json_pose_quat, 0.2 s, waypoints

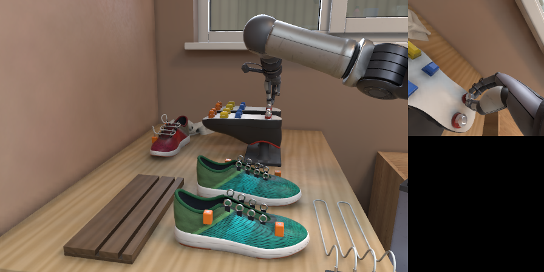R -144 -610 173, 1 0 -100, -90 -43 -1, 11, tips 12 28 104, 20 52 105, 5 51 105, -8 34 51. Base. Camera 855 112 382, -66 -70 -27, -73 68 0
{"arm": {"position": [-0.144, -0.610, 0.173], "rotation": [0.002, -0.845, 0.535, -0.003], "gripper": 0.011, "thumb": [0.012, 0.028, 0.104], "index": [0.020, 0.052, 0.105], "middle": [0.005, 0.051, 0.105], "ring": [-0.008, 0.034, 0.051]}, "base": [0.000, 0.000, 0.000]}

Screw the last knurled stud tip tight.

{"arm": {"position": [-0.145, -0.611, 0.173], "rotation": [0.002, -0.661, 0.750, -0.001], "gripper": 0.000, "thumb": [0.014, 0.038, 0.101], "index": [0.019, 0.046, 0.104], "middle": [0.005, 0.046, 0.103], "ring": [-0.008, 0.034, 0.049]}}
